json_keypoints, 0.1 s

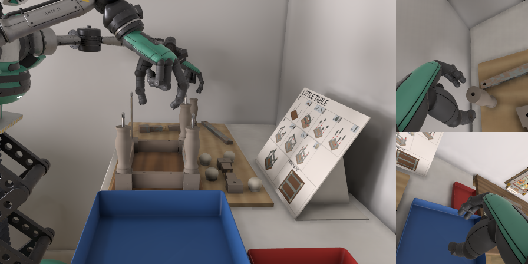R 536 -437 306, 0 -1 -100, 94 -35 0, 54, tips 15 12 125, 24 81 125, 6 81 126, -10 40 66, -21 39 60. L 683 473 170, -1 0 -100, -92 -39 1, 54, tips 15 -12 125, 23 -81 126, 6 -81 126, -10 -40 66, -22 -39 60. Base. Camera 532 -1205 459, 11 96 -27, 99 -10 4
{"right": {"points": [536.4, -436.2, 426.4, 501.3, -424.2, 306.4, 570.8, -449.8, 306.4], "thumb": [15.0, 12.0, 124.6], "index": [23.6, 81.1, 125.3], "middle": [6.0, 81.0, 125.5], "ring": [-9.7, 40.2, 65.6], "little": [-20.7, 39.0, 59.6]}, "left": {"points": [683.8, 472.5, 289.9, 648.5, 458.3, 170.2, 716.7, 487.1, 169.6], "thumb": [15.1, -12.1, 124.6], "index": [23.2, -81.4, 125.6], "middle": [6.1, -80.9, 125.6], "ring": [-9.6, -40.2, 66.0], "little": [-21.5, -39.2, 59.6]}, "base": [0.0, 0.0, 0.000]}

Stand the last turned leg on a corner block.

{"right": {"points": [535.5, -436.3, 426.5, 500.4, -424.2, 306.5, 569.9, -449.9, 306.5], "thumb": [15.1, 12.1, 124.5], "middle": [5.3, 81.3, 125.4], "ring": [-9.7, 40.3, 65.5], "little": [-20.6, 39.1, 60.1]}, "left": {"points": [683.3, 473.3, 286.5, 649.6, 459.0, 166.4, 717.5, 488.1, 166.6], "thumb": [15.2, -11.9, 124.7], "index": [23.2, -81.2, 125.6], "middle": [5.5, -81.5, 125.6], "ring": [-9.7, -39.6, 66.0], "little": [-20.5, -39.3, 59.6]}}
